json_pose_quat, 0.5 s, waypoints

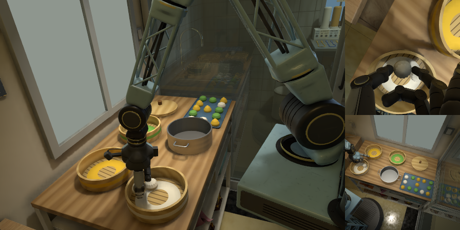R 508 259 82, 10 5 -99, 70 -71 4, 46, tips 0 -35 176, 30 129 153, 0 34 180, -30 -25 119. Camera 11 672 654, 55 -70 -45, -81 -58 -8
{"arm": {"position": [0.508, 0.259, 0.082], "rotation": [0.004, -0.923, -0.380, -0.058], "gripper": 0.046, "thumb": [0.000, -0.035, 0.176], "index": [0.030, 0.129, 0.153], "middle": [0.000, 0.034, 0.180], "ring": [-0.030, -0.025, 0.119]}}

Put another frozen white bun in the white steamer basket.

{"arm": {"position": [0.508, 0.262, 0.038], "gripper": 0.031, "thumb": [0.000, -0.033, 0.175], "middle": [0.000, 0.029, 0.179]}}
